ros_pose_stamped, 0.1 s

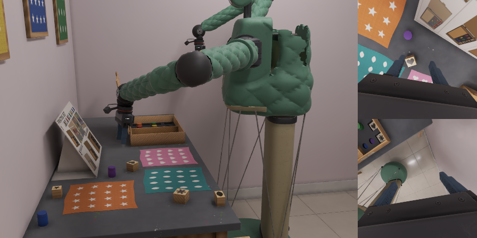R 321 -585 394, 0 0 -100, 0 -100 0, 110. L 627 395 150, 14 8 -99, 49 -87 0, 63. Base. Camera 222 1930 635, 9 -97 -24, -100 -9 -1
right_pose: {position: {x: 0.3211, y: -0.5848, z: 0.3937}, orientation: {x: -1.000, y: 0.000, z: 0.000, w: 0.001}}
right_gripper: {position: 0.1100}
left_pose: {position: {x: 0.6274, y: 0.3953, z: 0.1499}, orientation: {x: -0.965, y: -0.251, z: -0.079, w: 0.019}}
left_gripper: {position: 0.0633}
base: {forward: 0.0000, left: 0.0000, turn_left: 0.000}

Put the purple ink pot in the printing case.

right_pose: {position: {x: 0.3212, y: -0.5848, z: 0.3936}, orientation: {x: -1.000, y: 0.000, z: 0.000, w: 0.001}}
left_pose: {position: {x: 0.6355, y: 0.4301, z: 0.1434}, orientation: {x: -0.964, y: -0.251, z: -0.081, w: 0.020}}
base: {forward: 0.0000, left: 0.0001, turn_left: 0.000}
